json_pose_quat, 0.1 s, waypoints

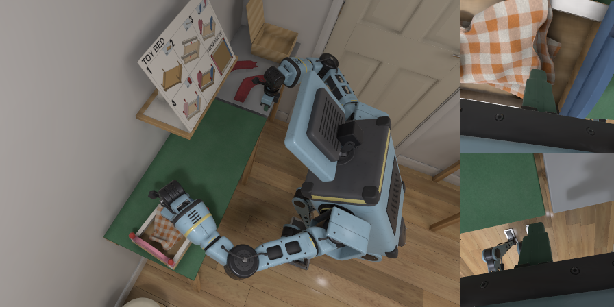R 489 -273 870, 0 -1 -100, 0 -100 1, 0. L 629 367 856, -1 0 -100, -15 -99 0, 0. Base. Camera 363 648 1965, 15 -48 -86, -92 -39 6
{"right": {"position": [0.489, -0.273, 0.870], "rotation": [0.003, 1.000, 0.001, 0.000], "gripper": 0.000}, "left": {"position": [0.629, 0.367, 0.856], "rotation": [0.000, 0.997, -0.074, -0.003], "gripper": 0.000}, "base": [0.000, 0.000, 0.000]}

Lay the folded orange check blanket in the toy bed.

{"right": {"rotation": [0.003, 1.000, -0.003, 0.000]}, "left": {"position": [0.632, 0.366, 0.828], "rotation": [0.000, 0.997, -0.075, -0.002]}}
